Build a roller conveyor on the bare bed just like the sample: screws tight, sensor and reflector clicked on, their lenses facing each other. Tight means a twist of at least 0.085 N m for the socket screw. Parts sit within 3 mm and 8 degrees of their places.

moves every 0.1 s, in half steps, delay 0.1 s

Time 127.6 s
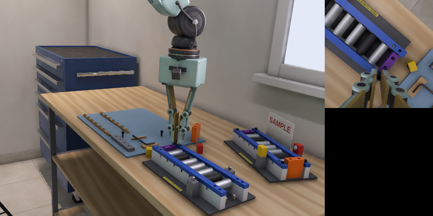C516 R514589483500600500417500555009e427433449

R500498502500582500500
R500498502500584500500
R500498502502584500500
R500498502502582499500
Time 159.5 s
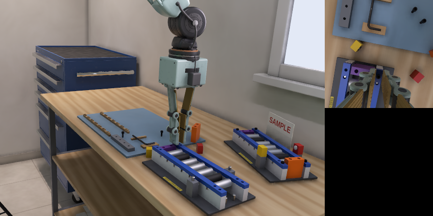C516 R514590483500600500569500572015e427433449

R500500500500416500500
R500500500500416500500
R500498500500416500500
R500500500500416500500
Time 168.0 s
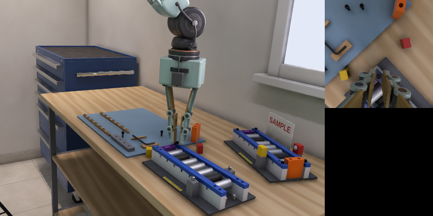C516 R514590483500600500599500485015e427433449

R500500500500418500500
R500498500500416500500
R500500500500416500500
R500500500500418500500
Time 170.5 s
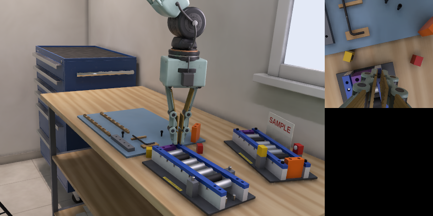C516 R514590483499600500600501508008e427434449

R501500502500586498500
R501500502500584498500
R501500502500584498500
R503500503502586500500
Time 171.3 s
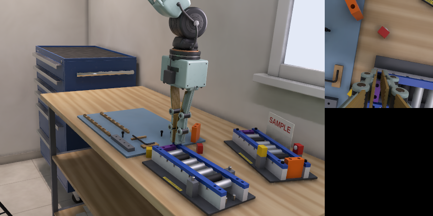C516 R514590483501600500556500417009e427433449

hold
hold
hold
hold
hold
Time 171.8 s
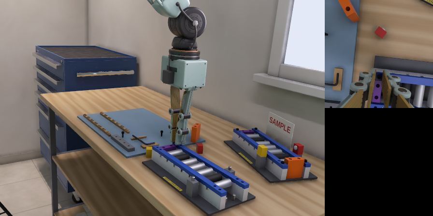C516 R514590483500600500554500416015e427433449

R500482500
R500464502500498500500
R501458506500488500500
R499470512500474500507
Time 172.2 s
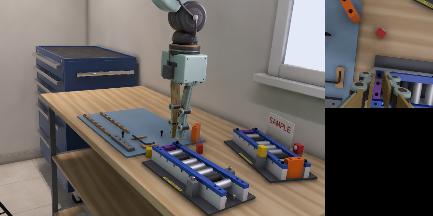C516 R514585483500600500555500416015e426431448

R498488524498452501500
R496498534498432501500
R496506540500420500500
R496510540500416500500
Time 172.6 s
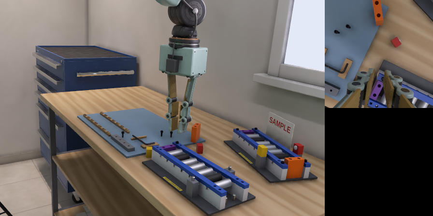C516 R514583490500600500587500451022e425431452

R498506543502414500500
R497506545502414500500
R496506540500414500500
R496504542500414498500
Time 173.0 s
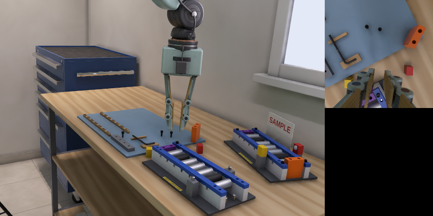C516 R513584499500600500599500512022e424435457

R495508544502414500500
R496506542502416500500
R498506543502416500500
R497508545500414498500
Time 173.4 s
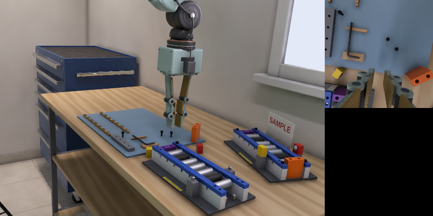C516 R512585508499600500573501569022e423439463

R496508542500414498500
R496508542502414500500
R496506542502414500500
R498506543502416500500
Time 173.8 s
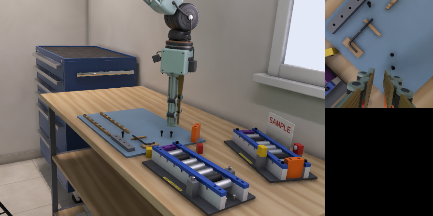C516 R512587517499600500517500598022e422444468

R495508538500424498500
R499510531500438498500
R499514522502456499500
R501520513502476500500
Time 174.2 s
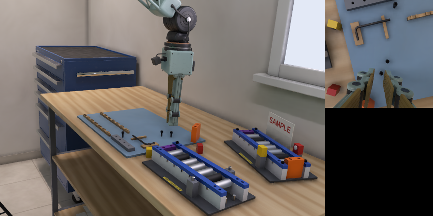C516 R511588523500600499474501596022e421448471

R499522504500490500500
R500514502
hold
hold
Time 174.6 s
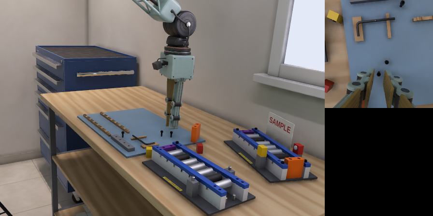C516 R511592524500600499466501594022e421452472

hold
R500514500
R500526500
R500532500
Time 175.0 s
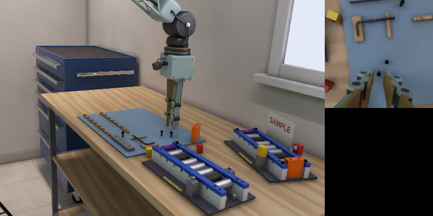C516 R511594524500600499467500594022e422453473

R502522500
R500512500
hold
hold
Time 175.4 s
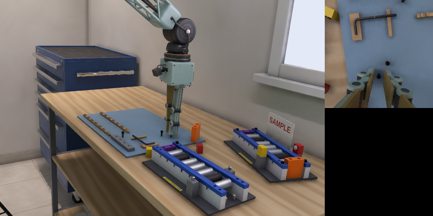C516 R511597524500600499467500594022e422456473

R500498500502500500478
hold
hold
hold
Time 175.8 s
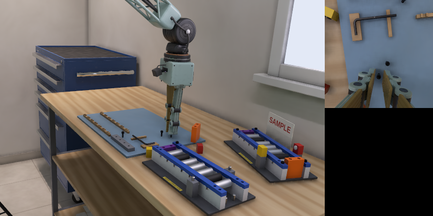C516 R511597524500600500467500594011e422455472

hold
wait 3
R500482500
R500462500500496500500
R498452493500486500500
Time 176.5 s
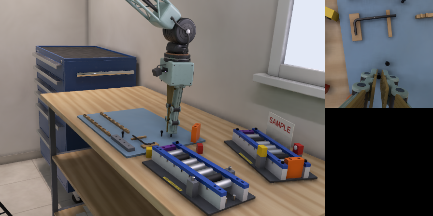C516 R511595524500600500466499594008e422452472

R496462483500474500500
R494476468500452500500
R492484457500432502500
R489488452498422501500
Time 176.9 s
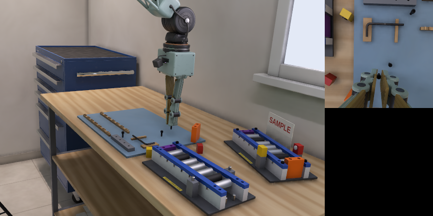C516 R510588521501600501448500585008e421445470

R490490450498420501500
R489488452498420500500
R489490452500420502500
R488490450498420501500
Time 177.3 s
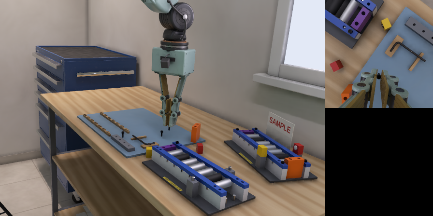C516 R508586510501600501407501536008e421434463

R488490450498420501500
R489490452500422502500
R489490452500422502500
R490490450498420501500
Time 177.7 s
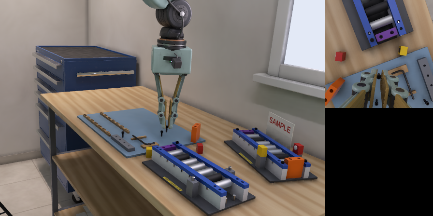C516 R505584501501600501401501485008e421428459

R490488450498420500500
R489490452498422501500
R489490454498424501500
R491488454498424501500
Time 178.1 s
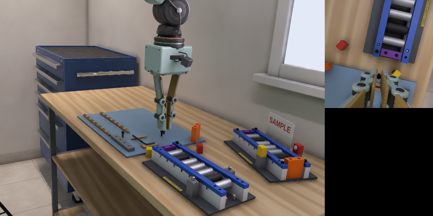C516 R503582489500600500431501427008e420420451

R489490452500424502500
R489492452500422502500
R489492452500424502500
R492498459498434500500
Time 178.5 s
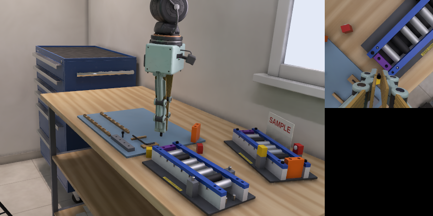C516 R501580479500600501481501402008e420414445

R493512469498450500500
R494522482498468501500
R498526491500484502500
R501520496
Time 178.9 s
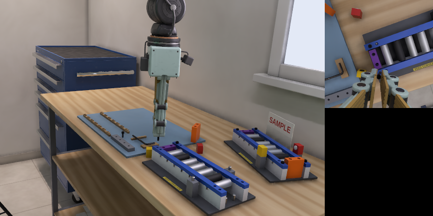C516 R499582473500600500513500401008e421414444

hold
hold
hold
hold
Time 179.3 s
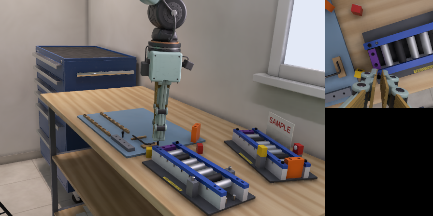C516 R499584473500600500515500401008e422416443

R498504500
R498508500
R500510500
R500510500
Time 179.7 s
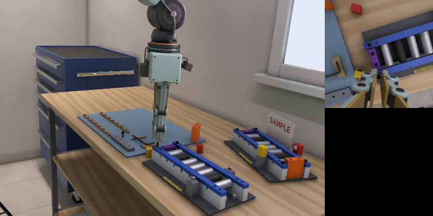C516 R499586473500600500515500401008e422417444

R500510500
R500510500
R500510500
R500508500
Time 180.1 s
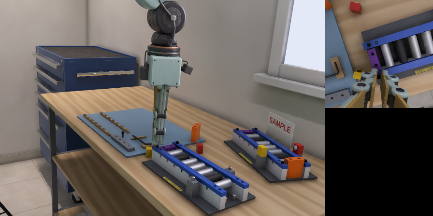C516 R499588473499600500515500401008e423418444

R500506500
hold
R498500500498500500500
hold
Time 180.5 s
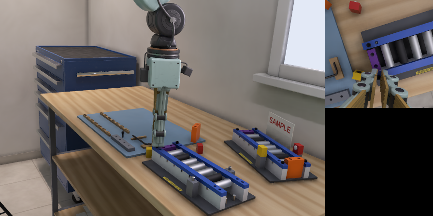C516 R499589473500600500515500401008e423419444

hold
R500498500501534502500
R498500500502568500500
R498500500500582500500
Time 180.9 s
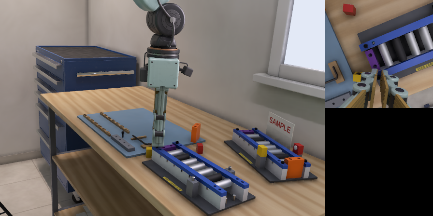C516 R499589473500600500490500400008e423419444

R498498500498582500500
R500498502500584502500
R500500502502584500500
R500500502502582500500
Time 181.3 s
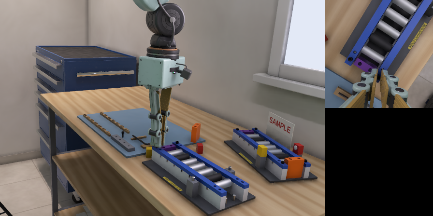C516 R499589472500600499441500420008e423419444

R500500502500582500500
R500500502500582502500
R500500502500584500500
R501500504502584500500
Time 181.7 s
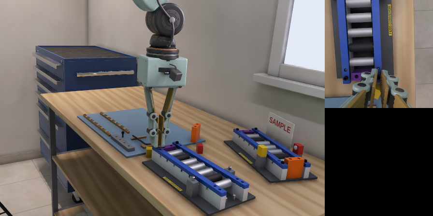C516 R499589472500600499405500468008e423419444

R501500504502582500500
R501498504502582500500
R501498504500582498500
R503500505500584498500
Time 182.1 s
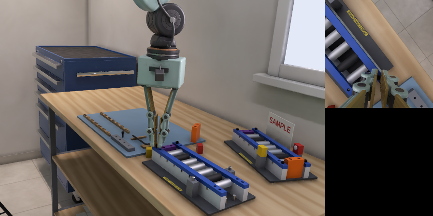C516 R499589472500600499407500536008e423419444

R503500505502584500500
R503498503502582500500
R503498503502582499500
R505498503500582498500
